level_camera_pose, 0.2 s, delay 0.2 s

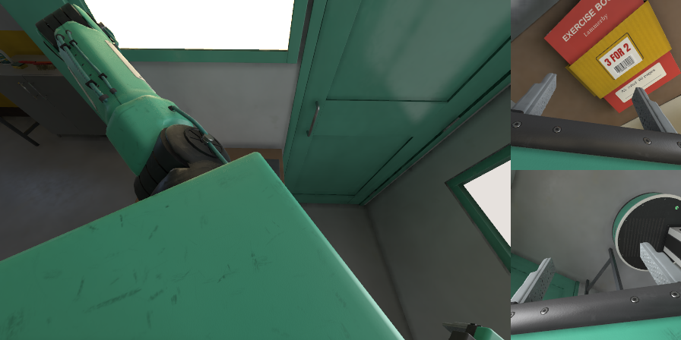R 454 604 -106, 0 100 -1, -77 -1 -64, 110. L -386 677 618, 5 100 -5, 70 -7 -71, 99. Base. Head 60 54. Camera 783, 0 81 58, 100 0 0
R614651223500600499423499436110 L404669404505600495570493429099 B500500500 E500500

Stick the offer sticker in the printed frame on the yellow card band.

R614651224 L404676409509599495588490455099
